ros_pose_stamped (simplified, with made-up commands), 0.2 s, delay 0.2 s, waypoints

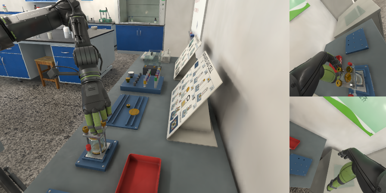R 502 -149 423, 0 0 -100, 100 0 0, 96, tips 15 -12 123, 21 106 124, 4 106 125, -13 107 122, -28 104 102. L 482 246 135, 13 2 -99, -68 73 -8, 10, tips 14 -36 124, 24 -61 125, 7 -61 125, -11 -43 56, -22 -42 51. Base. Camera 787 -55 467, -38 79 -48, 90 44 1
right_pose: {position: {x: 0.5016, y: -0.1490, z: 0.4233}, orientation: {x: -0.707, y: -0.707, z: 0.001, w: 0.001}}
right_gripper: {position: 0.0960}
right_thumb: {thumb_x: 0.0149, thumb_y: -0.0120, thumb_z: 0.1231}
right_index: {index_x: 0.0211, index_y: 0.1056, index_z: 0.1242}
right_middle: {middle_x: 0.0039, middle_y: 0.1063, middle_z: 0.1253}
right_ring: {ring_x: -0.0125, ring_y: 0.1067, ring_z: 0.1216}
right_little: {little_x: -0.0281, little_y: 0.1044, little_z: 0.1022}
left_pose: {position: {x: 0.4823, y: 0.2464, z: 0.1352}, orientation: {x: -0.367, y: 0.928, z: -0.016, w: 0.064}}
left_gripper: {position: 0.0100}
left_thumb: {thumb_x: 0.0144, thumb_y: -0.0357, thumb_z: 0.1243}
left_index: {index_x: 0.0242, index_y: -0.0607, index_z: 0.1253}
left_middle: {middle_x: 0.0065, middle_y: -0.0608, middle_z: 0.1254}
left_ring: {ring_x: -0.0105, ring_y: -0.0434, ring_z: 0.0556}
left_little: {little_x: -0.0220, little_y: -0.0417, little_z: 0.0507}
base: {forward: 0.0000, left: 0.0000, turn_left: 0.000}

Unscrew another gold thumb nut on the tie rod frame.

right_pose: {position: {x: 0.5012, y: -0.1481, z: 0.4236}, orientation: {x: -0.707, y: -0.707, z: 0.001, w: 0.001}}
left_pose: {position: {x: 0.4830, y: 0.2467, z: 0.1349}, orientation: {x: -0.534, y: 0.843, z: -0.004, w: 0.064}}
left_gripper: {position: 0.0000}
left_thumb: {thumb_x: 0.0170, thumb_y: -0.0526, thumb_z: 0.1186}
left_index: {index_x: 0.0228, index_y: -0.0519, index_z: 0.1222}
left_middle: {middle_x: 0.0060, middle_y: -0.0513, middle_z: 0.1214}
left_ring: {ring_x: -0.0108, ring_y: -0.0437, ring_z: 0.0553}
left_little: {little_x: -0.0216, little_y: -0.0416, little_z: 0.0507}
base: {forward: 0.0003, left: 0.0000, turn_left: -0.001}
